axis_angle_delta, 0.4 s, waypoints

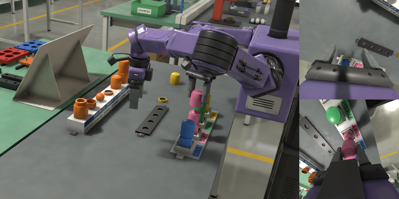R 268 132 169, 0 0 -100, -96 29 0, 46. L 446 280 171, 0 0 -100, 21 -98 0, 80. Base. Camera 69 1294 682, 28 -86 -42, -93 -35 9

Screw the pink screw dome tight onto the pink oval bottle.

right position: -0.1 0.0 -2.2; rotation: -0.02 0.10 -1.00 0.1; gripper: 3.7
left position: 0.0 0.0 0.0; rotation: -0.52 -0.81 0.26 0.1
base: 0.0 0.0 0.0
